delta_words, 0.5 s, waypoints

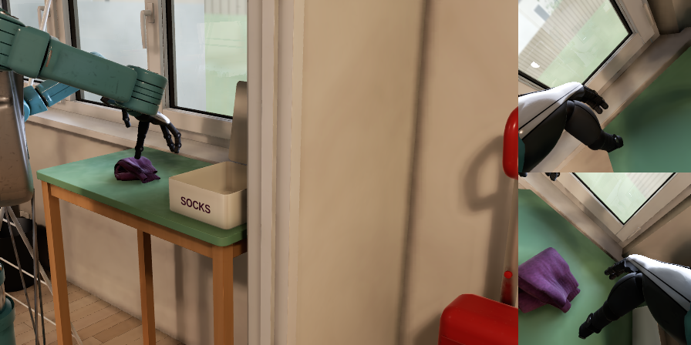R -279 430 1634, 0 100 -1, 73 1 68, 96, tips 15 -12 123, 21 105 124, 4 106 125. L -384 405 1928, 7 99 8, -70 10 -71, 60, tips 15 -10 125, 21 -84 126, 4 -85 125. Base. Camera 522, 0 29 96, 100 0 0

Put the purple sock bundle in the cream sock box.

R left 2 down 1 away 6 cw 1t500500500i500500500m500500500 L left 1 down 1 away 5 tipaway 0 open 1t500500500i500500500m500500500 B500500500
